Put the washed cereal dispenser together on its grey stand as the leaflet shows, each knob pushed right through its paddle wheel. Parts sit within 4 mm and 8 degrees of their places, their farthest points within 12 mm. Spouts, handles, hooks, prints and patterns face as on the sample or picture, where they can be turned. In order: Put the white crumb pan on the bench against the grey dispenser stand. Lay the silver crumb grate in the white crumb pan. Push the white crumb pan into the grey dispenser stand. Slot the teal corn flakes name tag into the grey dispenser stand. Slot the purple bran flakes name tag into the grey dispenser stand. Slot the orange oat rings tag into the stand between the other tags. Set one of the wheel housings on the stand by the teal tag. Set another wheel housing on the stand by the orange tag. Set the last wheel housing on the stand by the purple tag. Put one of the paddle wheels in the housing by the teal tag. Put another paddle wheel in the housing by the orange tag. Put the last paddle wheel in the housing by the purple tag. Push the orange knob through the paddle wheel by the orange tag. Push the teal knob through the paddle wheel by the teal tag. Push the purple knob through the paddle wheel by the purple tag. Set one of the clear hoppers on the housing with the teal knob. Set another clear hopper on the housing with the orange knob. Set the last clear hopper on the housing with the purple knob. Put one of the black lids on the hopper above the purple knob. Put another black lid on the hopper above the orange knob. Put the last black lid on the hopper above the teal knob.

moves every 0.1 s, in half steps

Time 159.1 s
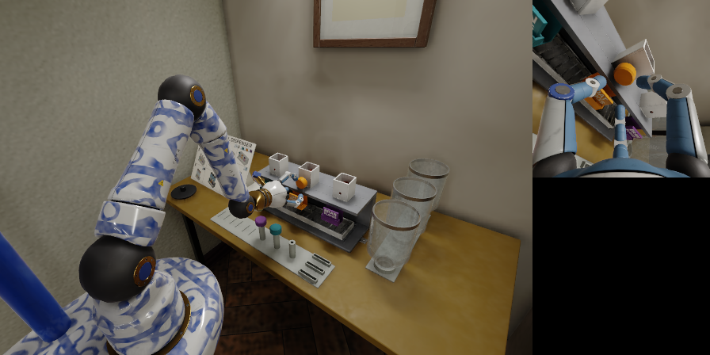C531 R513630445563530571575453454053t500467646i529517646m467517647e452531390

R485498480472500526500
R487500482471500527500
R487504482469500526500
R486506483469500526500
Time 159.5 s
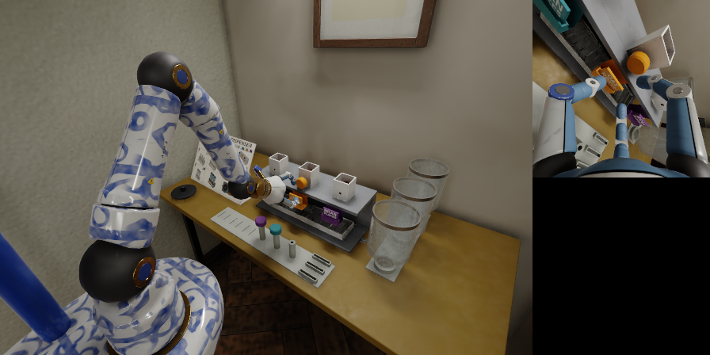C531 R510632440554559560584460464051t500467646i529517646m471517647e450520380

R487508485471500527500
R488508483471500527500
R490510485469500526500
R488512486469500526500
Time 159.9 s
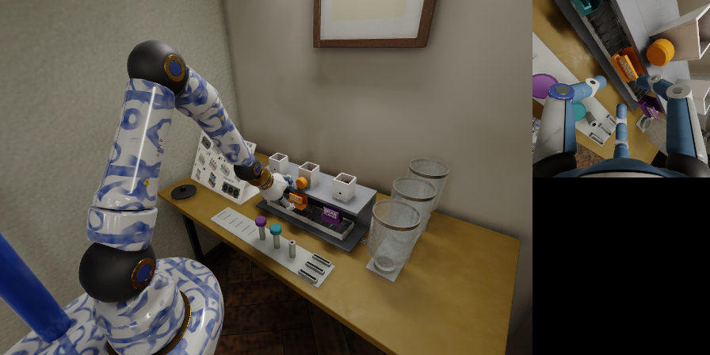C531 R507634436542577547590469471050t500467646i529517646m471517646e451516374

R488512486469500526500
R490512485471500527500
R488512486471500527500
R490514485469500526500
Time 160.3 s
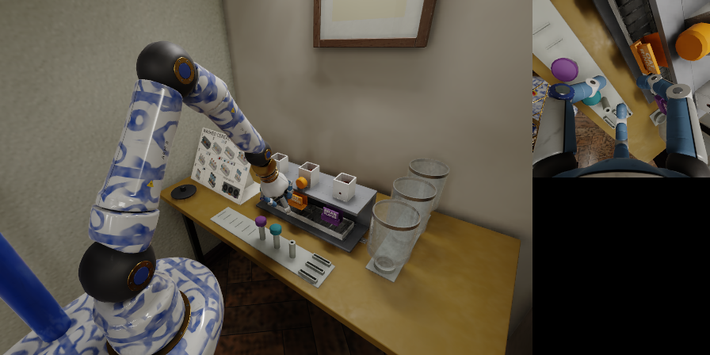C531 R504637432523594526596483477050t500467646i529517646m471517646e456517373

R490514485469500526500
R490514485472502526500
R490514487472502526500
R490514487469500526500
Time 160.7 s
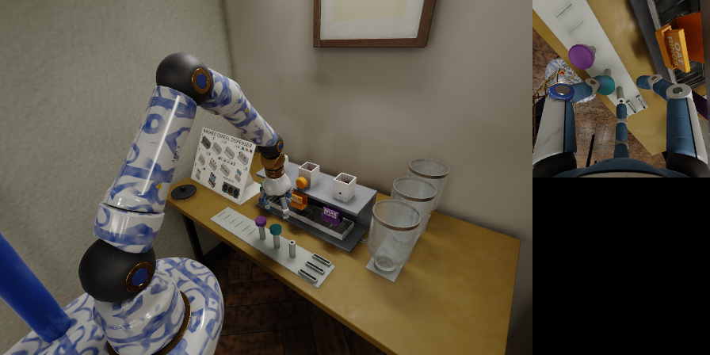C531 R501640428504600504598497478050t500467646i529517646m471517646e461523378

R490516487471500525500
R490516485475500523500
R488516483478500520500
R487518482486500512500
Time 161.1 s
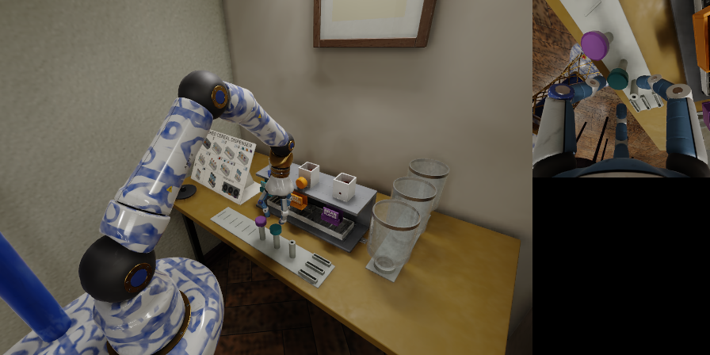C531 R498643425489598487597508478050t500467646i529517646m471517646e467532384

R487518482
R490510487
hold
hold
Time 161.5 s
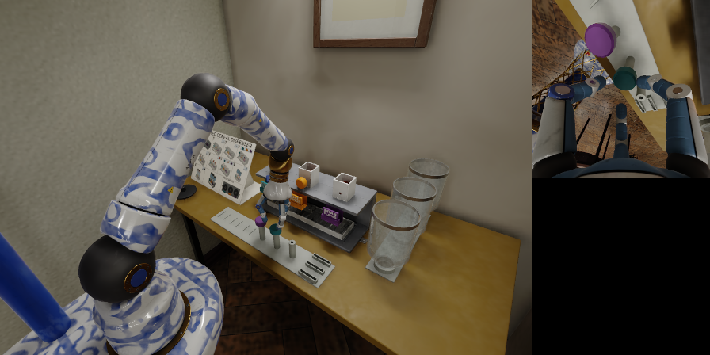C531 R496646422485597483597510478050t500467646i529517646m471517646e467532384

hold
Rt500497500i503501500m497501500
Rt500496500i504502500m496502500
Rt500496500
hold
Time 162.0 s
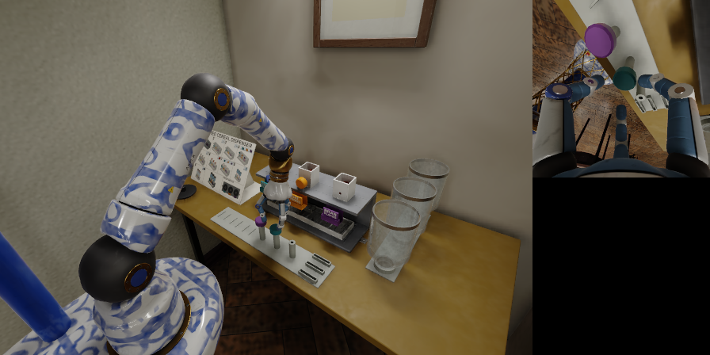C531 R496646422486597483597510478057t500464647i532518646m468518647e467532384

hold
hold
R501518499t500503500i498499500m502499500
R501536499t500505500i496498500m504497500
R500540500
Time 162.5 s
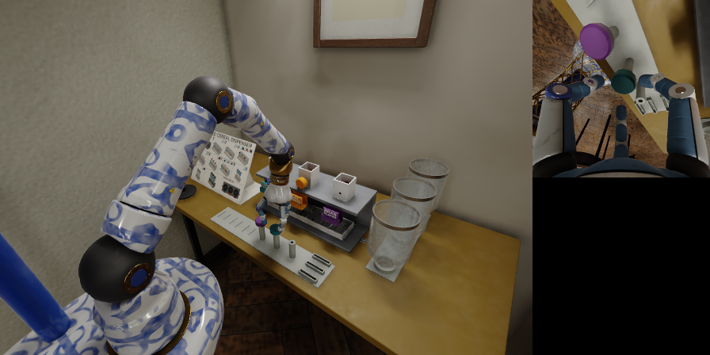C531 R496650422485597483597511478055t500465646i531518646m469518647e468534385

R500534500t500505500i496498500m504498500
R499520499t500505500i496498500m504498500
Rt500505500m504498500
Rt500505500i497498500m504498500
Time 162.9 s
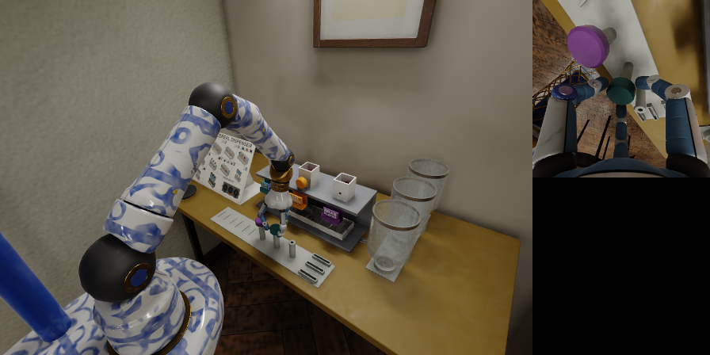C531 R496655422485597483597511478044t500471646i527516646m473515647e469537387

Rt500505500i497498500m504498500
Rt500505500i497498500m504498500
Rt500501500i500500501m501500500
Rt500506498i493496498m508495497
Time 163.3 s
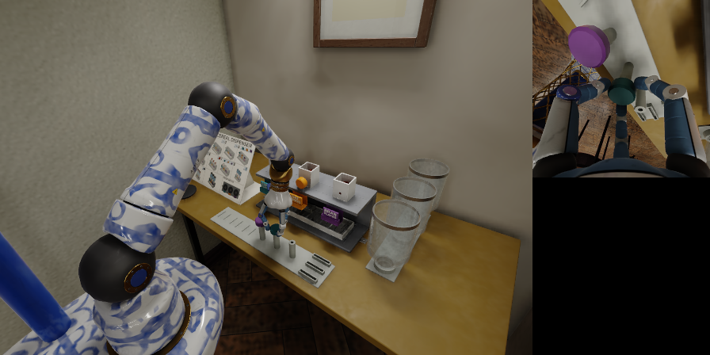C531 R496655422486597483597510478040t500474647i526515647m476514647e469537387

Rt500512495i484491493m515491493
R501496499t500517492i479488489m520488489
R500480500t500516493i480488490m519489490
R500460500
